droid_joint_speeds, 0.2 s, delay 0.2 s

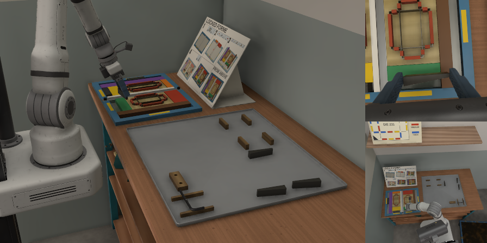R joints -55 13 131 -36 30 85, 351 304 93, 34 -1 -94, 0 -100 1, 79. Torso joints 447. Base. Camera -36 -1199 692, 35 83 -43, 92 -39 -1

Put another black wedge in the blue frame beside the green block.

[-0.08, 0.17, -0.02, -0.17, -0.08, 0.29, 0.33, 0.000, 0.000, 0.000, 0.00]
